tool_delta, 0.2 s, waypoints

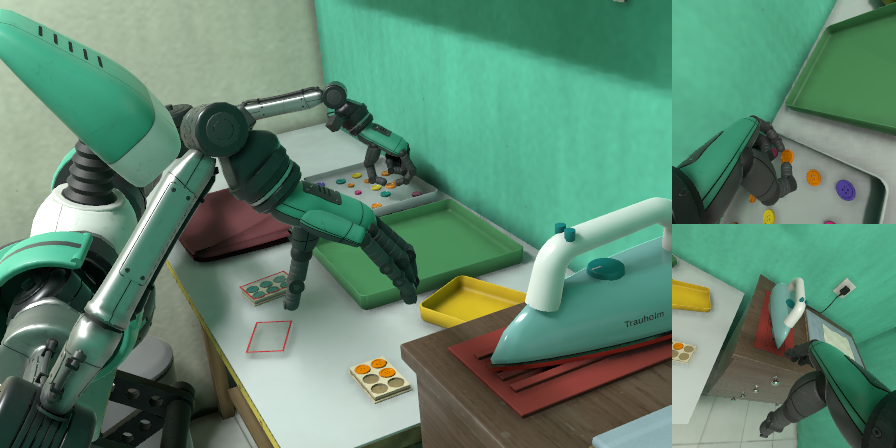R -36 424 766, 0 100 -1, 100 0 9, 96, tips 15 -12 123, 21 106 124, 4 106 125, -13 107 122, -28 104 102. L 41 662 1621, -1 100 0, -97 -1 22, 8, tips 18 -30 107, 18 -62 108, 6 -44 68, -9 -40 61, -21 -39 55. Base. Camera 1505, -5 41 91, 99 11 0

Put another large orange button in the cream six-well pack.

R500500500 L551494492500500500497t500497499i501504498m500499500r500499499l500499499 B500500500
